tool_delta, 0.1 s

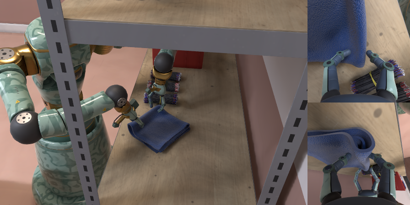R -58 665 756, 32 89 32, -71 1 70, 27, tips 0 -18 96, 0 19 96. L 2 664 841, -17 97 -17, -71 0 71, 26, tips 0 19 97, 0 -19 96. Camera 1341, 0 61 80, 100 1 0

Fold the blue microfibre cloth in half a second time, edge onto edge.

R498503499500500500518t500490500i500507501 L501503498500500500519t500509500i500492501
